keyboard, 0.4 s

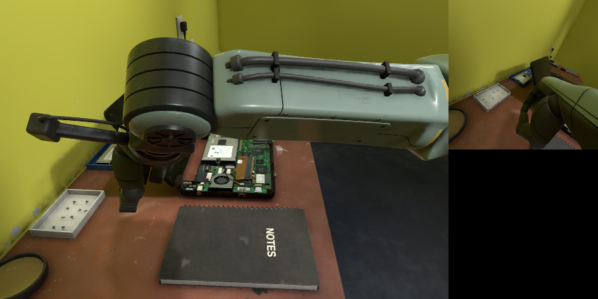R -152 286 374, -30 95 4, -14 -9 99, 0, tips 23 47 128, 26 62 130, 8 53 78, -13 50 69. Camera 359, -2 49 87, 100 4 0

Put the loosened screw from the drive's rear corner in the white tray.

> a76 f11 w17 i1 q3
